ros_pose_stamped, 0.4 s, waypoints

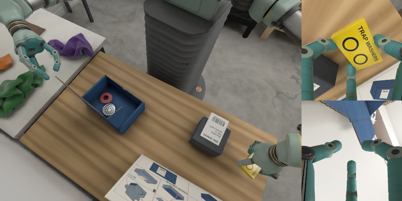R 660 -170 278, 28 90 -32, -41 42 81, 40, tips 0 -28 146, 24 14 146, -24 14 146. L 448 549 73, 1 0 -100, 20 98 0, 60, tips 0 48 146, 28 -18 146, -29 -18 146. Base. Camera 711 298 731, -33 -26 -90, -60 80 -1
right_pose: {position: {x: 0.6598, y: -0.1704, z: 0.2776}, orientation: {x: -0.096, y: 0.808, z: 0.530, w: 0.239}}
right_gripper: {position: 0.0396}
right_thumb: {thumb_x: 0.0000, thumb_y: -0.0278, thumb_z: 0.1461}
right_index: {index_x: 0.0239, index_y: 0.0138, index_z: 0.1462}
right_middle: {middle_x: -0.0244, middle_y: 0.0138, middle_z: 0.1463}
left_pose: {position: {x: 0.4479, y: 0.5490, z: 0.0735}, orientation: {x: 0.102, y: 0.995, z: -0.001, w: 0.003}}
left_gripper: {position: 0.0605}
left_thumb: {thumb_x: 0.0000, thumb_y: 0.0476, thumb_z: 0.1464}
left_index: {index_x: 0.0280, index_y: -0.0175, index_z: 0.1455}
left_middle: {middle_x: -0.0290, middle_y: -0.0180, middle_z: 0.1457}
base: {forward: 0.0000, left: 0.0000, turn_left: 0.000}

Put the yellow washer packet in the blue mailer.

right_pose: {position: {x: 0.6599, y: -0.1708, z: 0.2774}, orientation: {x: -0.096, y: 0.808, z: 0.531, w: 0.239}}
right_gripper: {position: 0.0394}
right_thumb: {thumb_x: 0.0000, thumb_y: -0.0280, thumb_z: 0.1462}
right_index: {index_x: 0.0242, index_y: 0.0140, index_z: 0.1463}
right_middle: {middle_x: -0.0246, middle_y: 0.0141, middle_z: 0.1460}
left_pose: {position: {x: 0.4577, y: 0.4679, z: 0.1254}, orientation: {x: 0.028, y: 1.000, z: -0.003, w: -0.001}}
left_gripper: {position: 0.0465}
left_thumb: {thumb_x: 0.0000, thumb_y: 0.0331, thumb_z: 0.1445}
left_index: {index_x: 0.0250, index_y: -0.0075, index_z: 0.1435}
left_middle: {middle_x: -0.0280, middle_y: -0.0090, middle_z: 0.1437}
base: {forward: 0.0001, left: 0.0002, turn_left: 0.000}
